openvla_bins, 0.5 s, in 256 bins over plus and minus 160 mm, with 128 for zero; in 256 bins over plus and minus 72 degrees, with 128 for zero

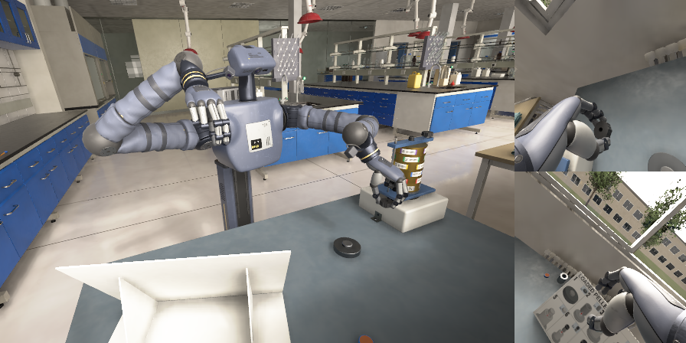R -90 -74 587, 16 98 14, 39 7 -92, 46, tips 15 16 125, 24 78 126, 6 78 125, -10 40 66, -22 39 60. L 385 89 760, 8 93 35, -81 -14 56, 24, tips 15 -28 124, 24 -67 125, 5 -67 125, -10 -43 55, -22 -42 51. Base. Camera 574, -5 -93 -38

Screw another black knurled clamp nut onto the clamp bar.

128 128 128 128 128 128 123 128 128 128 128 128 128 128 128 128 128 128 128 128 128 128 157 46 165 126 82 109 26 128 128 128 128 128 128 128 128 128 128 128 128 128 128 128 128 128 128
